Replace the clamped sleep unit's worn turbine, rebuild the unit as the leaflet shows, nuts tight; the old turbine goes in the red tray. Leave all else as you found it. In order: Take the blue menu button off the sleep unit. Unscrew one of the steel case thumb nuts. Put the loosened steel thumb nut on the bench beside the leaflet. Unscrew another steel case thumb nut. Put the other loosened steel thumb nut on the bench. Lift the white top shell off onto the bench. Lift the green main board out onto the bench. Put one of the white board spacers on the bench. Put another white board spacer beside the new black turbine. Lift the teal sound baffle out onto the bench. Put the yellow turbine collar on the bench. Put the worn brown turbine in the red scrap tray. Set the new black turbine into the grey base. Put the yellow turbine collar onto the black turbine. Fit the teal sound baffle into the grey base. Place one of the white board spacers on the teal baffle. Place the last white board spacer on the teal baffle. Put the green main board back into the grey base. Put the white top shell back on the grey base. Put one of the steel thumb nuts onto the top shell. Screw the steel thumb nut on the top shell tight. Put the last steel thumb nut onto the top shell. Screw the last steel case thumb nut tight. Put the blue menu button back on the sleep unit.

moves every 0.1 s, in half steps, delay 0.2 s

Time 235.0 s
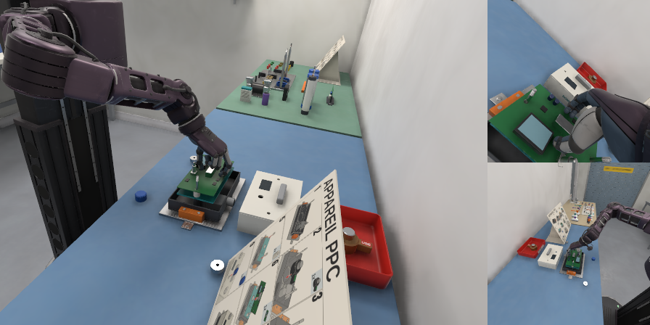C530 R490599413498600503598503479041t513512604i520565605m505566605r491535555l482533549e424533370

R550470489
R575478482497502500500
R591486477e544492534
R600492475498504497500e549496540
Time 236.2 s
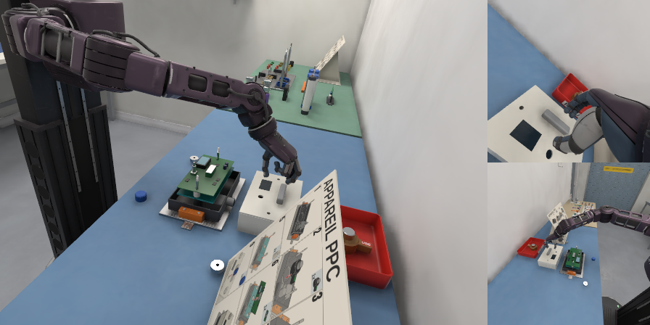C530 R533595401499600501597501475041t513512604i520565605m505566605r491534555l482533550e446537392

hold
hold
hold
R500510503t500505500i500495500m500495500
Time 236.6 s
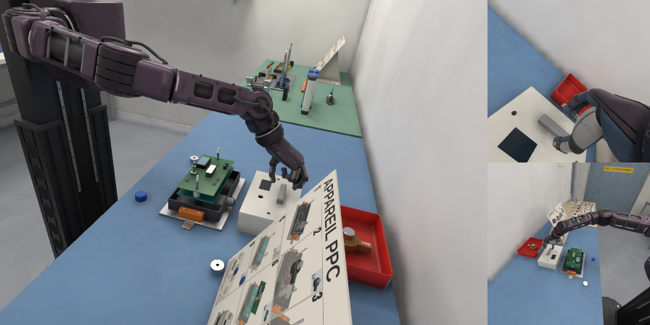C530 R535596401500600500597500475041t513512604i520565605m505566605r491534555l482533550e447538393

R500520503
R500526503t500505500
R500526503t500504500i500496500m500495500
R500526503499500498500t500504500i500496500
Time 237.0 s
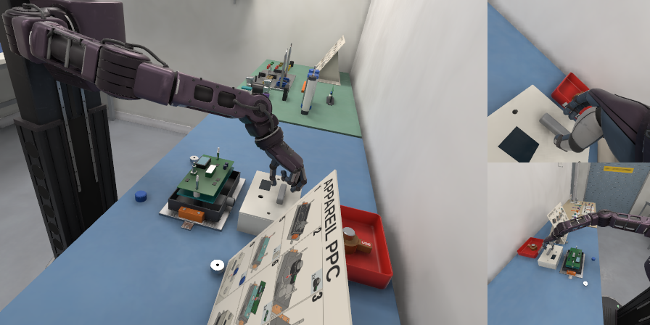C530 R535600401500600500597500474032t513517604i520561605m505561605r491534555l482533550e448540394

R500526503t500504500i500496500m500496500
Rt500504500i500496500m500495500
R501506502t500504500i500496500
Rt500504500i500496500m500495500
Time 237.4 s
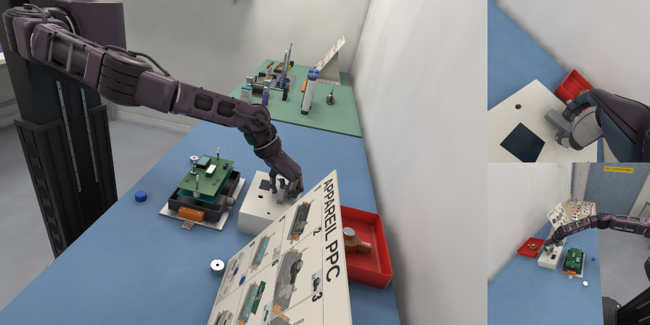C530 R535605401500600500597500475023t513521605i520556605m505556605r491534555l482533550e448543395

Rt500504500i500496500m500495500
Rt499500500i500496500m500495500
Rt500499500i500496500m500495500
Ri500495500m500501500
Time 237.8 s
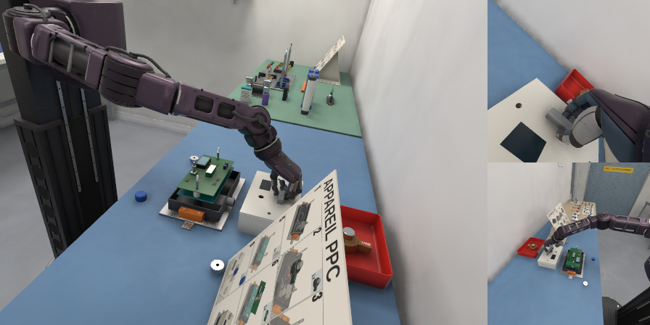C530 R535605401500600500597500474015t513524605i520552605m505551605r491534555l482533550e448544395

Ri500495500m500501500
hold
R497494502t500510498i499497499m500495499r500500499
R497478502t501518495i499494497m499491497r500500497l501500498e502482496
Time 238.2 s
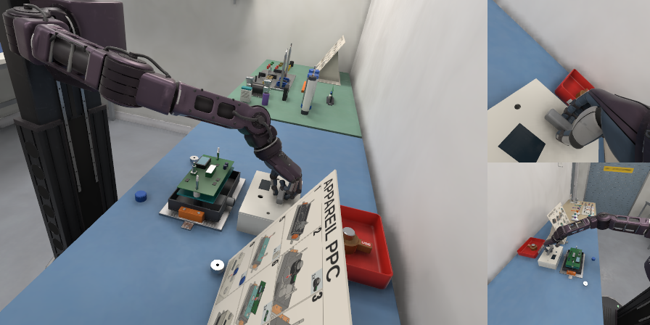C530 R535605401500600500597499474015t513522605i520548606m505551605r491534555l482533550e448543395

R500458503t502524492i498491496m499489495e498470494
R500430503t502522492e498456491
R498410504i498489496m500489495r500500498l501500498
R497406502r500500498
